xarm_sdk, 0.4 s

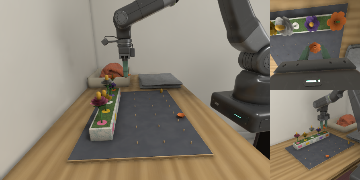R 614 -148 163, 0 1 -100, -13 -99 -1, 40. Camera 673 522 309, -14 -94 -33, -99 16 -3
arm.set_servo_cartesian([614.2, -147.7, 162.6, -179.7, 0.1, -7.5])
arm.set_gripper_position(308)

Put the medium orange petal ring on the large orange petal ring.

arm.set_servo_cartesian([651.5, -196.4, 173.5, -179.8, 0.0, -7.5])
arm.set_gripper_position(304)
